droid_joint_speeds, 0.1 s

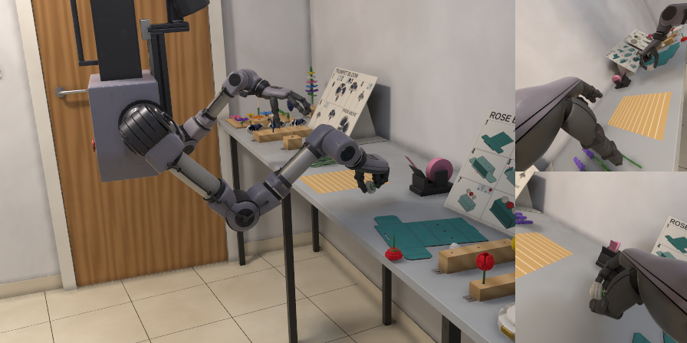R joints 36 -10 94 14 -80 -3, 665 -122 862, 18 32 -93, 94 22 26, 27, tips 15 23 124, 22 66 125, 5 62 124, -12 41 60, -27 39 54. L joints 30 45 117 74 -75 -9, 559 311 991, 32 -27 -91, -69 58 -42, 96, tips 15 12 123, 26 -105 124, 5 -106 125, -16 -106 122, -40 -102 103. Torso joints 291. Base. Camera -18 -1692 1419, 21 94 -28, 97 -23 -6

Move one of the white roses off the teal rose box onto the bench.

[0.12, -0.06, -0.31, 0.04, 0.17, 0.67, 0.87, 0.000, 0.000, 0.000, 0.000, 0.000, 0.000, 0.000, 0.000, 0.000, 0.000, 0.000, 0.000, 0.000, 0.000, 0.000, 0.00, 0.00, 0.00, 0.00, 0.00, 0.00, 0.00, 0.000, 0.000, 0.000, 0.000, 0.000, 0.000, 0.000, 0.000, 0.000, 0.000, 0.000, 0.000, 0.000, 0.000, 0.000, 0.000, 0.000, 0.000, 0.00]
